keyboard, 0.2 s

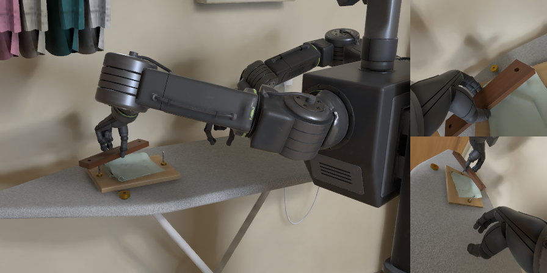R 44 444 1268, 0 100 0, -95 0 31, 30, tips 13 18 104, 20 60 105, 6 60 105, -8 34 55, -18 33 50. L -228 450 1202, 0 100 0, 81 0 -59, 33, tips 12 -14 104, 19 -60 105, 5 -60 105, -8 -35 48, -18 -34 43. Base. Camera 1405, 0 32 95, 100 0 0

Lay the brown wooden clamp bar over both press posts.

L> d18 f2 w9 e12 x15
